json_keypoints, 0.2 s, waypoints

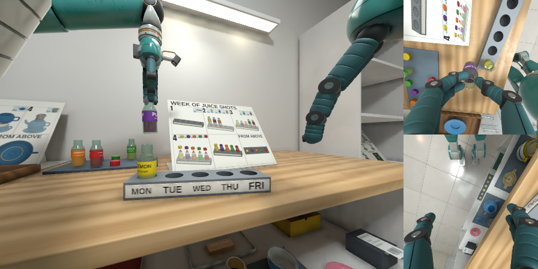R 371 14 130, 0 0 -100, 0 100 0, 126, tips 0 -75 146, 12 74 147, -12 74 147. L 315 423 225, 1 0 -100, -37 -93 -1, 13, tips 0 16 145, 12 -11 146, -12 -18 147. Base. Head 46 0. Camera 159 64 125, 70 72 0, 72 -70 0
{"right": {"points": [371.0, 13.9, 249.8, 371.3, -59.2, 129.9, 371.3, 86.9, 129.8], "thumb": [0.0, -74.9, 145.6], "index": [11.5, 73.6, 146.7], "middle": [-11.5, 73.6, 146.7]}, "left": {"points": [313.6, 422.5, 345.1, 308.3, 407.4, 225.0, 320.8, 438.3, 225.2], "thumb": [0.0, 16.0, 145.1], "index": [11.5, -10.6, 146.3], "middle": [-11.5, -18.1, 146.8]}, "base": [0.0, 0.0, 0.000], "head": [0.799, 0.000]}

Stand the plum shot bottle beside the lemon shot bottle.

{"right": {"points": [371.2, 13.9, 249.7, 371.4, -59.2, 129.7, 371.4, 86.9, 129.7]}, "left": {"points": [318.7, 372.6, 346.1, 315.7, 362.5, 226.1, 323.2, 381.3, 226.0], "thumb": [0.0, 1.4, 139.0], "index": [11.5, -1.4, 142.4], "middle": [-11.5, -3.3, 141.0]}, "base": [0.0, 0.1, 0.000]}
